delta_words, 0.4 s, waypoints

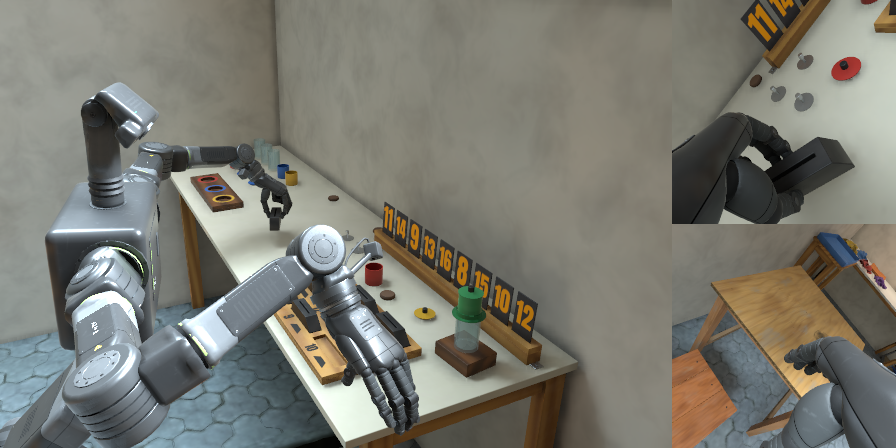R 56 558 679, 1 100 1, 72 0 -70, 96, tips 15 -12 123, 21 106 124, 4 106 125, -13 107 122, -28 104 102. L -203 757 1840, 0 100 0, -100 0 -2, 27, tips 15 -25 124, 24 -67 126, 6 -67 125, -10 -40 60, -21 -39 54. Base. Camera 850, 0 40 92, 100 1 0

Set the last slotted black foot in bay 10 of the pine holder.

R right 0t500500500m500500500r500500500 L right 21 up 16 near 76 cw 18 close 15t501483496i499509498m500507498r500500498l500499497 B500500500
